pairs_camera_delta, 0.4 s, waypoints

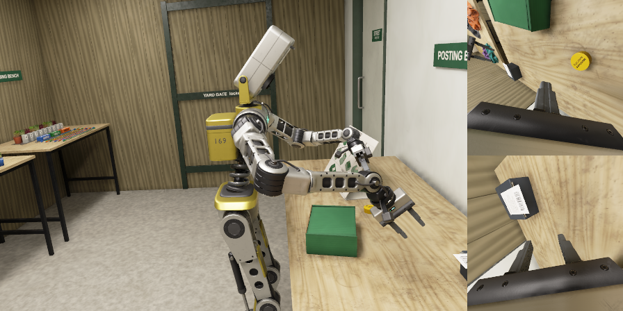R 530 216 1117, 71 67 21, -71 65 29, 51. L 559 80 1547, 20 83 -52, 45 39 80, 0. Base. Camera 1476, -8 -96 -25

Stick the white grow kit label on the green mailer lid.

R: position x=+56 y=+39 z=-75 rotation rx=-6.3 ry=+6.1 rz=-7.8 | L: position x=+0 y=+0 z=+0 | base forward=+0 left=+0 turn_left=+0.0
